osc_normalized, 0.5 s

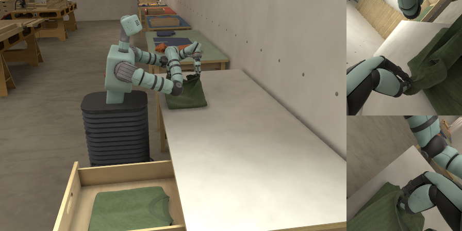R 363 101 958, 0 -11 -99, -1 99 -11, 1, tips 14 36 102, 17 50 105, 5 50 105. L 562 104 958, 0 -11 -99, -1 99 -11, 0, tips 12 -39 102, 18 -45 105, 1 -43 104. Base. Camera 176 -1797 1594, 10 89 -44, 99 -12 -2

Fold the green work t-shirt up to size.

[-0.006, 0.182, -0.142, -0.191, -0.006, 0.004, 1.00, 0.000, 0.000, 0.000, 0.000, 0.000, 0.000, 0.000, 0.000, 0.000, -0.008, 0.186, -0.149, -0.180, -0.002, -0.001, 1.00, 0.000, 0.000, 0.000, 0.000, 0.000, 0.000, 0.000, 0.000, 0.000, 0.000, 0.000, 0.000]
